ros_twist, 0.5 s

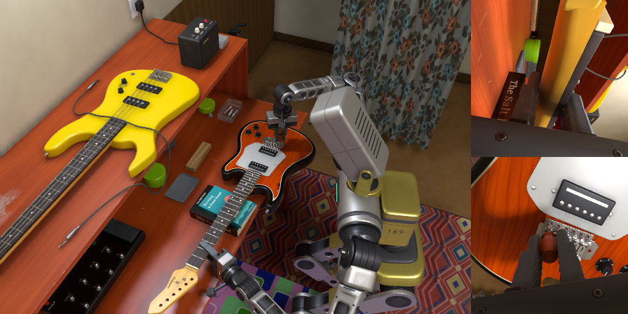R 312 -366 110, 2 5 -100, 96 29 3, 17. L 518 145 85, 78 -63 -1, -3 -5 100, 22. Base. Camera 263 916 1368, 12 -67 -73, -99 -15 -3

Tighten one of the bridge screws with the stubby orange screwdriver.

right_twist: {linear: {x: 0.001, y: 0.001, z: -0.001}, angular: {x: -0.03, y: -0.11, z: 2.24}}
right_gripper: {position: 0.000}
left_twist: {linear: {x: 0.000, y: 0.000, z: 0.000}, angular: {x: 0.00, y: 0.00, z: 0.00}}
left_gripper: {position: 0.000}
cmd_vel: {linear: {x: 0.000, y: 0.000}, angular: {z: 0.000}}
